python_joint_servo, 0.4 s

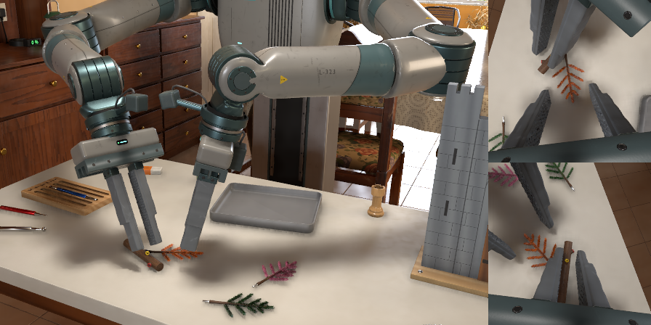R joints 77 9 -84 64 84 -58 -15, 767 95 41, 20 46 -87, 92 -40 0, 20. L joints 78 33 -82 83 83 -76 -14, 716 147 45, 11 -23 -97, -90 -45 0, 60. Torso joints 663. Camera 1369 553 443, -84 -41 -35, -44 90 2
right.servo_j([1.352, 0.166, -1.471, 1.118, 1.471, -1.019, -0.254])
right.gripper.move(0.020)
left.servo_j([1.360, 0.570, -1.433, 1.455, 1.451, -1.318, -0.244])
left.gripper.move(0.060)
torso.move(0.663)

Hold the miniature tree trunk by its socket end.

right.servo_j([1.323, 0.150, -1.474, 1.089, 1.459, -0.999, -0.277])
left.servo_j([1.333, 0.533, -1.441, 1.417, 1.426, -1.292, -0.247])
